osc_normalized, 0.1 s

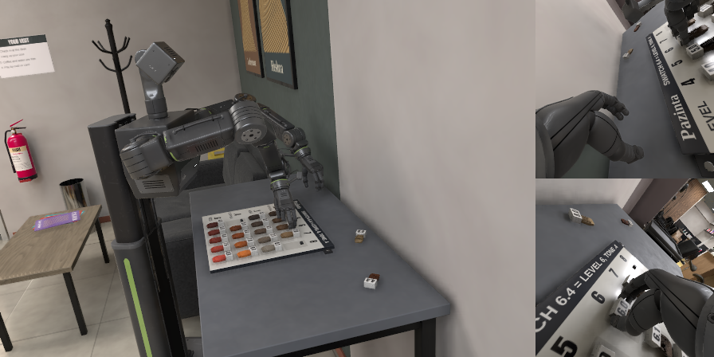R 438 -15 13, 1 0 -100, 29 -96 0, 22, tips 13 20 104, 19 54 104, 5 54 103, -9 36 47, -18 35 43. L 503 229 51, 0 0 -100, -71 71 0, 52, tips 13 -7 105, 20 -71 105, 6 -71 105, -9 -34 55, -18 -32 50. Base. Camera 604 -1287 602, -17 94 -31, 98 14 -11

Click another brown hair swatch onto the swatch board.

[0.002, 0.000, 0.027, 0.000, 0.000, 0.000, 0.83, 0.000, 0.000, 0.000, 0.000, 0.000, 0.000, 0.000, 0.000, 0.000, 0.000, 0.000, 0.000, 0.000, 0.000, 0.000, 0.000, 0.000, 0.000, 0.000, 0.000, 0.000, -0.29, 0.000, 0.000, 0.000, 0.000, 0.000, 0.000, 0.000, 0.000, 0.000, 0.000, 0.000, 0.000, 0.000, 0.000, 0.000, 0.000, 0.000, 0.000]
